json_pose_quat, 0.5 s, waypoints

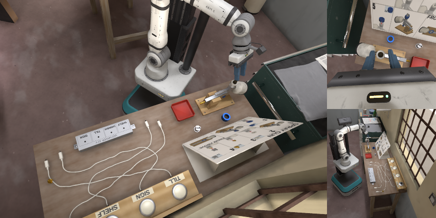R 107 442 247, 14 47 -87, 96 -28 0, 34. Base. Camera 771 348 902, -43 -14 -89, -52 84 12
{"arm": {"position": [0.107, 0.442, 0.247], "rotation": [0.149, -0.776, -0.579, -0.202], "gripper": 0.034}, "base": [0.000, 0.000, 0.000]}

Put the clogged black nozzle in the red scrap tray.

{"arm": {"position": [0.102, 0.443, 0.207], "rotation": [0.151, -0.773, -0.583, -0.198]}}
